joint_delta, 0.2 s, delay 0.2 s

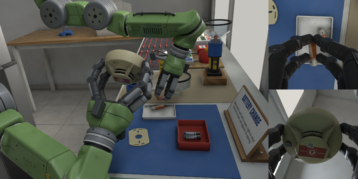R joints 14 23 -1 58 -105 132 -52, 537 -100 283, 4 82 57, -100 6 -2, 84, tips 20 -51 146, 18 49 146, -18 49 147, -18 -52 147. L joints 2 25 50 14 62 -141 -21, 538 184 82, -36 -14 -92, -28 96 -3, 0, tips 18 6 146, 18 -7 146, -18 -13 147, -18 13 147. Torso joints 742. Base. Camera 747 -548 465, -36 83 -43, 93 36 -9

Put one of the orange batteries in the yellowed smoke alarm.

R500505492503499500499485t499536495i498450486m498449486r498557486 L499446669464711392567500t500498499i500503499m500507498r500493498 B500500500
